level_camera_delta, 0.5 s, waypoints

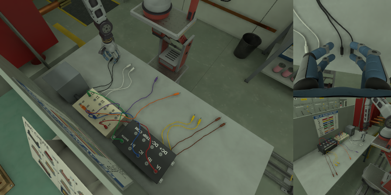R -220 766 682, 0 100 -1, -90 0 43, 40, tips 19 -28 147, 18 28 146, -18 28 147, -18 -28 147. Base. Camera 830, 1 89 45, 100 -1 0

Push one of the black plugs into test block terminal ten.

R500517504500500501499t500500499i500500499m500500500r500500499
